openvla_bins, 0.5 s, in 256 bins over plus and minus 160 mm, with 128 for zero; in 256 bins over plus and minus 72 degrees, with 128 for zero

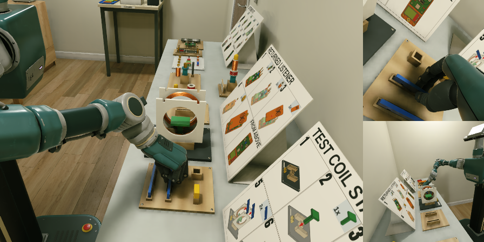R -28 146 706, -5 85 53, 100 7 -2, 1, tips 15 39 124, 23 55 125, 6 54 126, -10 40 62, -21 40 56. Base. Camera 526, 4 -85 -52

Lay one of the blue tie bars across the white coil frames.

131 89 108 128 131 124 0 128 128 128 128 128 128 128 128 128 128 128 126 127 129 125 128 128 128
